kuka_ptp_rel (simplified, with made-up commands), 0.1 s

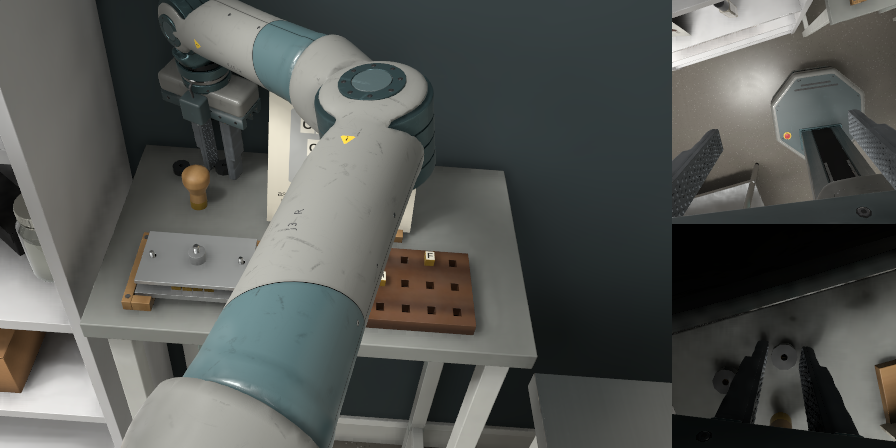R joints 91 12 -101 66 -92 78 -109, 755 -57 916, 12 -3 -99, -28 -96 0, 32. L joints -31 140 75 132 139 -82 82, 331 162 1233, 0 0 -100, 0 -100 0, 128. Torso joints 710. Camera 6 -332 1611, 69 9 -72, 19 -98 6

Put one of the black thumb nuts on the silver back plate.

R: PTP_REL {A1 0.00, A2 -0.06, A3 -0.02, A4 -0.07, A5 0.03, A6 0.06, A7 -0.04}
R: GRIP(0.2)
